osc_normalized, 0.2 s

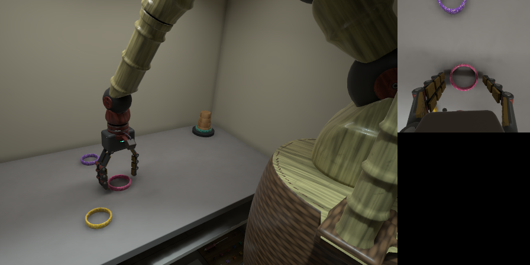R 630 190 890, 0 0 -100, 0 -100 0, 99. Base. Camera -41 551 1432, 61 -67 -43, -69 -71 11

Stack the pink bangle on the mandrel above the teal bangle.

[0.016, -0.007, -0.037, 0.000, 0.000, 0.000, -0.09, 0.000, 0.000, 0.000]
